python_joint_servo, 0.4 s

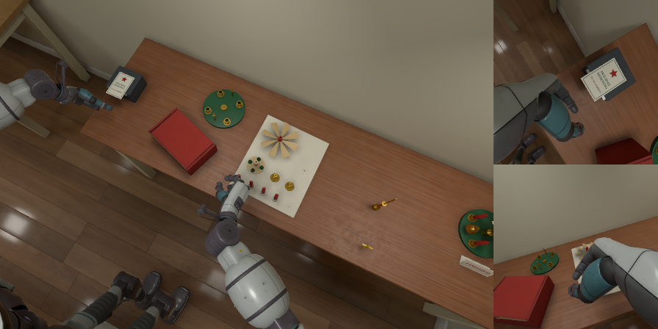R joints 71 70 -71 133 20 -52 123, 628 -186 985, 31 61 -73, 89 -46 0, 3, tips 22 41 153, 24 75 155, 9 55 93. L joints 82 71 -75 94 92 -58 109, 719 403 909, 18 -81 -55, -17 -58 80, 13, tips 21 -35 154, 23 -81 155, 9 -55 93. Torso joints 493. Base. Camera 428 -371 2057, 26 13 -96, 43 -90 0
right.servo_j([1.243, 1.229, -1.237, 2.321, 0.345, -0.910, 2.148])
right.gripper.move(0.003)
right.move_thumb(0.022, 0.041, 0.153)
right.move_index(0.024, 0.075, 0.155)
right.move_middle(0.009, 0.055, 0.093)
left.servo_j([1.438, 1.231, -1.311, 1.636, 1.605, -1.017, 1.904])
left.gripper.move(0.013)
left.move_thumb(0.021, -0.035, 0.154)
left.move_index(0.023, -0.081, 0.155)
left.move_middle(0.009, -0.055, 0.093)
torso.move(0.493)
base.move(0.000, 0.000, 0.000)

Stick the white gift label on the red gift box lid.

right.servo_j([1.242, 1.230, -1.237, 2.321, 0.345, -0.908, 2.148])
right.gripper.move(0.004)
right.move_index(0.023, 0.075, 0.155)
left.servo_j([1.467, 1.176, -1.286, 1.430, 1.695, -1.189, 1.998])
left.move_index(0.023, -0.082, 0.155)
left.move_middle(0.008, -0.055, 0.093)
